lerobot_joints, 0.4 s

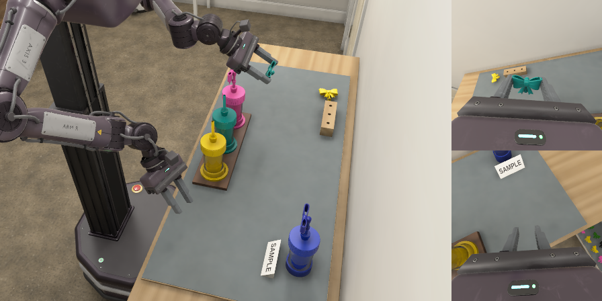R joints -9 64 -60 113 27 -52 77, 334 -310 894, 53 -22 -82, -39 -92 0, 33. L joints -5 17 -51 115 60 -43 -24, 477 93 1055, 83 7 -56, -11 -95 -28, 58. Torso joints 929. Base. Camera 614 -995 1823, -17 69 -71, 97 24 1
{"right_j1.pos": -8.9, "right_j2.pos": 64.4, "right_j3.pos": -59.8, "right_j4.pos": 113.2, "right_j5.pos": 27.3, "right_j6.pos": -52.4, "right_j7.pos": 77.1, "right_grip.pos": 30, "left_j1.pos": -5.3, "left_j2.pos": 16.9, "left_j3.pos": -50.6, "left_j4.pos": 114.7, "left_j5.pos": 60.2, "left_j6.pos": -43.5, "left_j7.pos": -24.4, "left_grip.pos": 52, "t1.pos": 929.4, "forward.pos": 0.0, "left.pos": 0.0, "turn_left.pos": 0.0}

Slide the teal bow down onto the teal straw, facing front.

{"right_j1.pos": -8.8, "right_j2.pos": 64.2, "right_j3.pos": -59.8, "right_j4.pos": 113.1, "right_j5.pos": 27.3, "right_j6.pos": -52.4, "right_j7.pos": 77.0, "right_grip.pos": 30, "left_j1.pos": -12.3, "left_j2.pos": 13.7, "left_j3.pos": -63.4, "left_j4.pos": 114.3, "left_j5.pos": 69.5, "left_j6.pos": -15.5, "left_j7.pos": -13.7, "left_grip.pos": 52, "t1.pos": 929.8, "forward.pos": 0.0, "left.pos": -0.1, "turn_left.pos": 0.0}
